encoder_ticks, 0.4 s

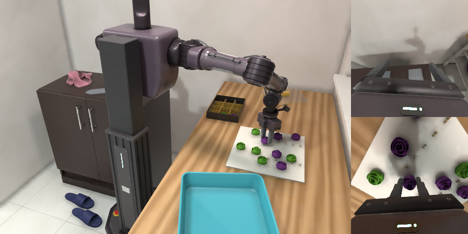R joints 84 105 -112 105 -62 -6 -57, 266 -530 40, 1 0 -100, -57 -82 0, 36. L joints 11 -1 7 119 39 -79 -49, 571 344 233, 73 18 -66, 8 -98 -18, 110. Torso joints 737. Base. Camera -956 -776 809, 75 46 -48, 51 -86 -2
3000,3247,777,3244,1341,1985,1398,36,2179,2031,2131,3402,2488,1151,1485,110,737,0,0,2048

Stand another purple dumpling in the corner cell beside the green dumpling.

3018,3246,894,3349,1199,1985,1515,34,2180,2031,2131,3400,2488,1152,1485,110,737,0,0,2048
